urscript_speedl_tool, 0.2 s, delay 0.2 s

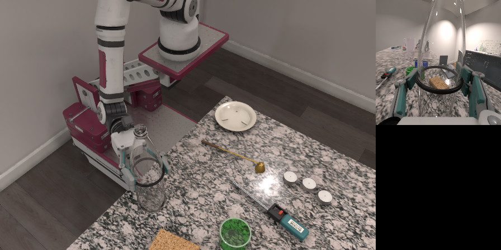R -91 696 477, 50 0 -87, -86 -8 -50, 81. Camera 1752, 0 74 68, 100 0 0

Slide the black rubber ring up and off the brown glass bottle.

speedl(in_tool([0.004, -0.007, 0.004, 0.00, 0.04, 0.06]), a=5)
rq_move(52)
